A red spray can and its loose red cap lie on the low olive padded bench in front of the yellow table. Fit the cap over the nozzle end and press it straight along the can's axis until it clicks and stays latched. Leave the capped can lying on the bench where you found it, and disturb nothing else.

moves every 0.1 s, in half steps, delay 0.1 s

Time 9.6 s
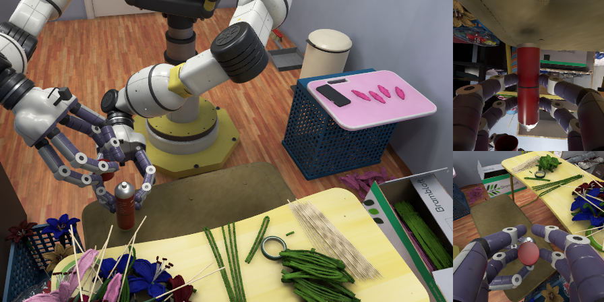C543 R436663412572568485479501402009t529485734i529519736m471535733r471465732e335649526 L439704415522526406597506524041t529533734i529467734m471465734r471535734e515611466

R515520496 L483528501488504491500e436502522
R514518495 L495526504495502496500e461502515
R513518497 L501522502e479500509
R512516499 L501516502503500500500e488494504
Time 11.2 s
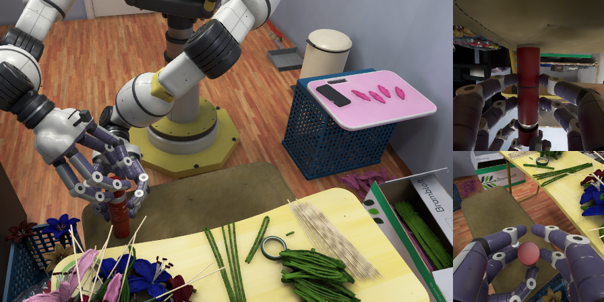C543 R441678411569571484479497402009t529485734i529519736m471536733r471465733e338654528 L436711415521517404598502522040t529533734i529467734m471465734r471535734e498613472

R500514500
hold
hold
hold
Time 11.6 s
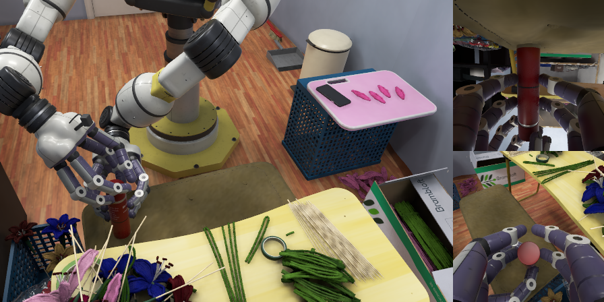C543 R441681411569571484479497402009t529485734i529519736m471536733r471465733e338655529 L436711415521517404598502522040t529533734i529467734m471465734r471535734e498613472

Ri500497499m500509500r500491500
Rm500508499r500492499
Ri500497499
Rm500508500r500491500
Rm500504502r500495502
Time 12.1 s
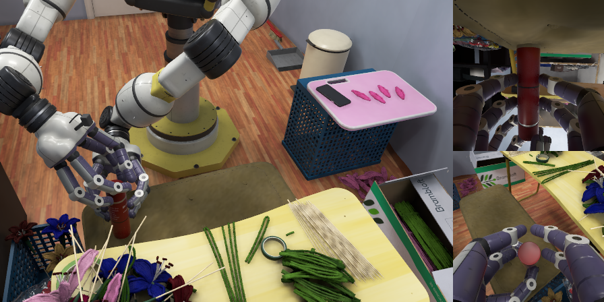C543 R441681411569571483479497402006t529485734i529516735m471543732r471458732e338655529 L436711415521517404598502522040t529533734i529467734m471465734r471535734e498613472

Rr500497502
hold
Rm500499501r500501501
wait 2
R487500503e496508505 L500502500
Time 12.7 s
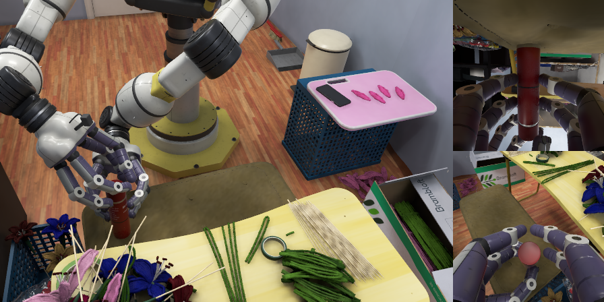C543 R441681411569571484479497402006t529485734i529516735m471547735r471453734e338655529 L436711415521517404598502522040t529533734i529467734m471465734r471535734e498613472

R472500506e487510510 L500504500
R459502509 L500506500
R459500509 L500508500
R466508506
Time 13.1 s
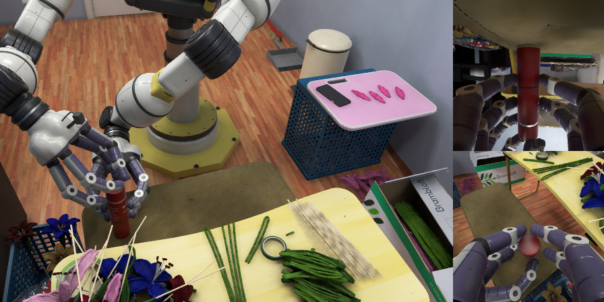C543 R435681413569571483479497402006t529485734i529516735m471547735r471453734e336657530 L436711415521517404598502522040t529533734i529467734m471465734r471535734e498613472

R478518504
R491522502
R496522501 L501508502
R499520498
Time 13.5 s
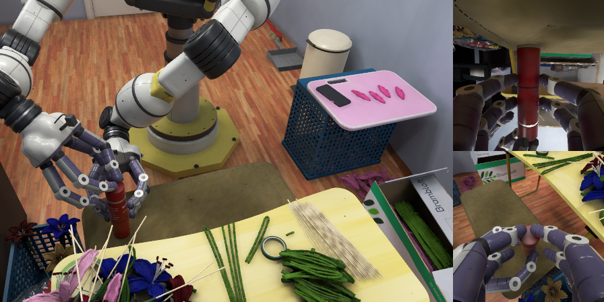C543 R431684413569570483479497402006t530485734i529516735m471547735r471453734e332658533 L436711415522517404598502522040t529533734i529467734m471465734r471535734e497613473

R497526500t500500501i500499500
R497532500t499500501
R498538501
R498542501t498500501
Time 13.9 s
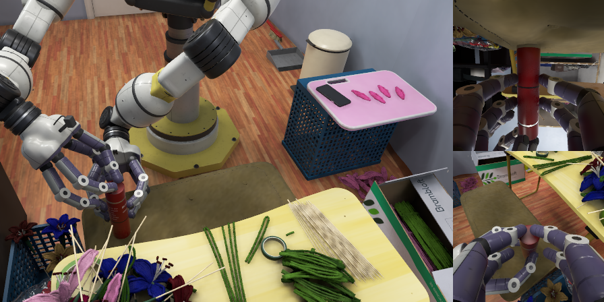C543 R431684413571569483479497402005t530485735i529516734m471547735r471453734e332659533 L436711415521517404598501522040t529533734i529467734m471465734r471535734e497613473

R498544501t497499501
Ri500498501
R498540501t496498501
R498520501t495498501
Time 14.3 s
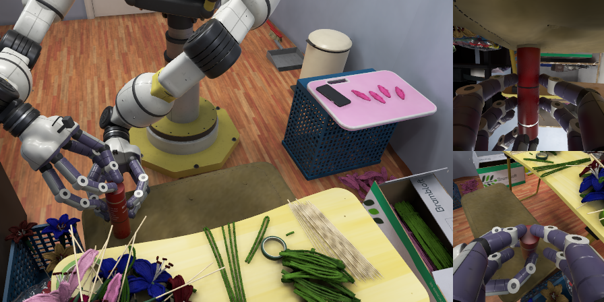C543 R431685413572567483479497402005t530485735i529516735m471547735r471453734e332660534 L436711415521517404598501522040t529533734i529467734m471464734r471535734e498613472

R500498503e504486489
R501476502t500500499i500501500e505480484
R503460500t502499500 Lt500476491m500535488r500467488
R503464500
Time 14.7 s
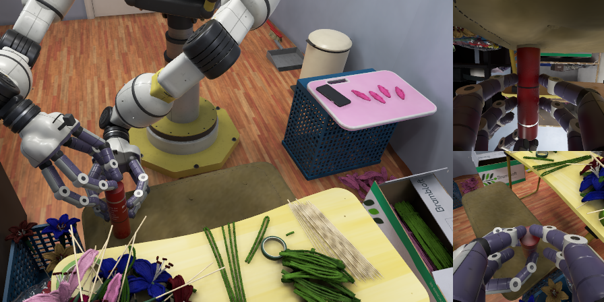C543 R431682413570570483479498402005t528484734i529515735m471547735r471453734e333659533 L436711415522517404598501522040t529533734i529467734m471464734r471535734e497613473

Rt501500500
hold
R500502497
R500496497t500484500i500517500m500485500r500515500
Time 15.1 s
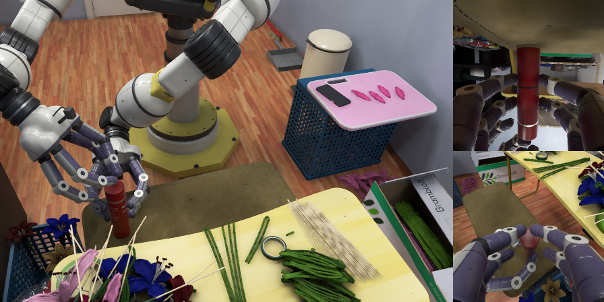C543 R432679414569571483479497402006t530484734i529516735m471547735r471453734e332657531 L436711415522517404598502522040t529532734i529467734m471464734r471535734e497613473

R499478498t500475500i500528500m500497500r500503500
R496456501t500472500i500537500m500512500r500488500 L501506502
R481434505t500469500i500534500m500524500r500476500 L501494502
R465428510t500477500 L503482500505500504500
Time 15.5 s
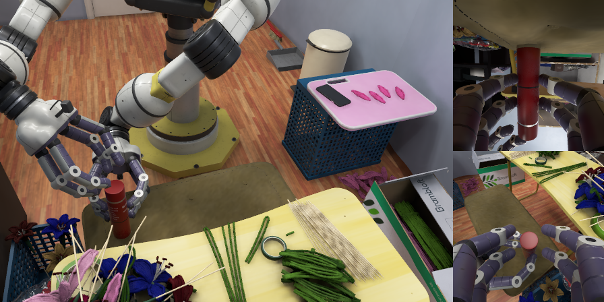C543 R431672414569571483479497402065t530457735i529547735m471548735r471452735e332654530 L436711415522517404598502522040t529532734i529467734m471464734r471535734e497613473

R441440515e465480504 L511468501512500509500
R425462520e459492516 L526464505519500515500
R419488520e456500524 L553472510524496522500
R422498520e457502526 L578480516527492525500e619458461
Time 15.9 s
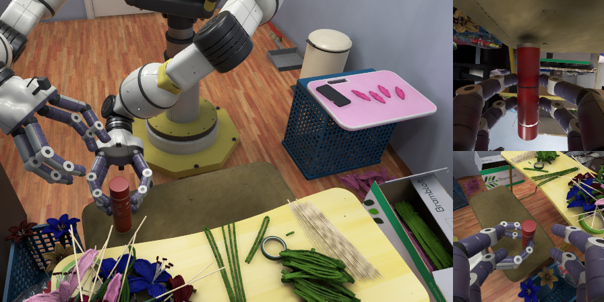C543 R418661417568571482478497402099t530438735i529563735m471562735r471438734e324650531 L439706416519528406597507522040t529532734i529467734m471464734r471535734e504606469

R435502517e464502523 L597488521527486525500e631470467
R447504513e471502518 L604494523526482523500e632478474
R459504509e480500510 L611496525524478522500e631486482
R471504508 L612498524522476521500
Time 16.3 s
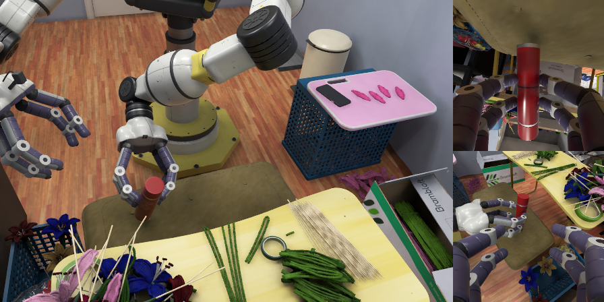C543 R405661420569570482479497402099t530438735i529563735m471562735r471438734e316651536 L459704422520549415592520534040t529532734i529467734m471464734r471535734e531598462

R488502504 L611500523520474522500
L610504524520472522500
L606506522519470521500
R500502500 L603506522517470522500
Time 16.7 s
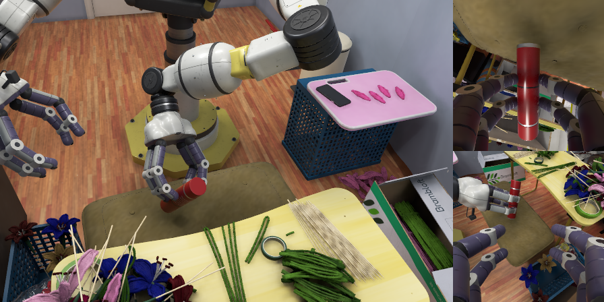C543 R403661421569570483479497402099t530438735i529563735m471562735r471438734e314651538 L482705428524565428580528552040t529533734i529467734m471464734r471535734e559595461

L596506519516470521500
L593508519514468522500
L588508518514468522500
L582510517514470522500
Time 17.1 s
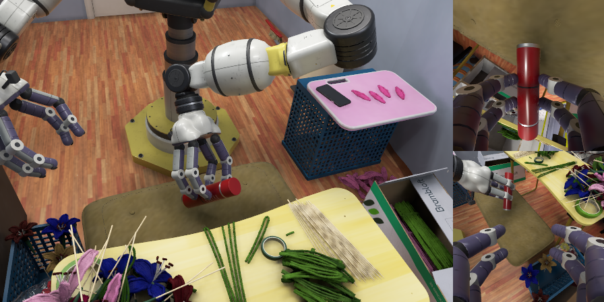C543 R402661421569571483479497402099t530438735i529563735m471562735r471438734e314651537 L501707433526577441562534571040t529532734i529467734m471464734r471535734e584595467

L574510514513470523500
L571514513513470523500
L565514513513472523500
L561514511511472524500
